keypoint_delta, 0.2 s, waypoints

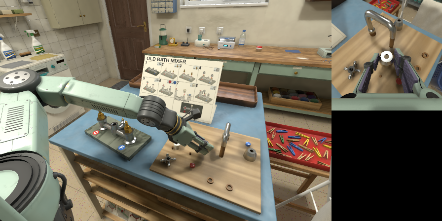R 119 427 418, 68 71 17, 23 2 -97, 38. Base. Camera 508, -2 56 83, 100 4 0

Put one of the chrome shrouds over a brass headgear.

R494453502494498498483499574 B500500500
